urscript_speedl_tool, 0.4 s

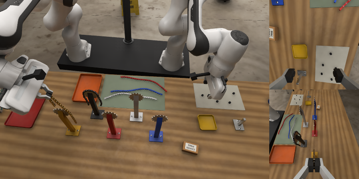R -324 531 363, 70 71 -5, -7 0 -100, 3. L 337 687 495, -11 99 -10, 6 10 99, 80. Camera 857, -1 81 58, 100 2 0

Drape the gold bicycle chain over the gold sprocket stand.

speedl(in_tool([-0.136, -0.001, -0.030, -0.01, 0.17, 0.01]), a=5) # right
rq_move(244) # right
speedl(in_tool([0.000, 0.000, 0.000, 0.00, 0.00, 0.00]), a=5) # left
rq_move(0) # left
